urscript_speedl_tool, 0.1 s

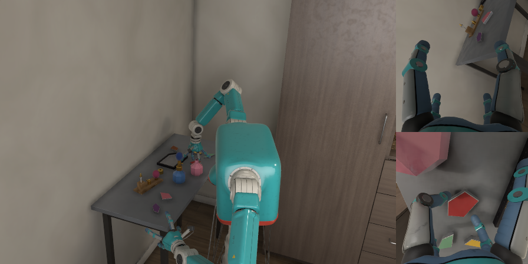R 8 1074 1954, 0 100 0, -38 0 92, 52, tips 0 -33 124, 96 0 108, 0 33 123, -92 0 112. L -123 1024 1263, -50 7 86, 84 28 46, 126, tips 0 73 123, 73 0 123, 0 -73 123, -73 0 123. Base. Camera 1098, 1 41 91, 100 -2 0

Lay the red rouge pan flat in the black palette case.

speedl(in_tool([-0.001, -0.005, 0.021, 0.00, 0.00, 0.00]), a=5) # right
rq_move(169) # right
set_thumb([0.000, 0.010, 0.000]) # right
set_index([0.000, 0.000, 0.000]) # right
set_middle([0.000, -0.010, 0.000]) # right
set_ring([0.000, 0.000, 0.000]) # right
speedl(in_tool([0.000, 0.000, 0.000, 0.00, 0.00, 0.00]), a=5) # left
rq_move(0) # left
set_thumb([0.000, 0.000, 0.000]) # left
set_index([0.000, 0.000, 0.000]) # left
set_middle([0.000, 0.000, 0.000]) # left
set_ring([0.000, 0.000, 0.000]) # left
set_base([0.000, 0.000, 0.00])
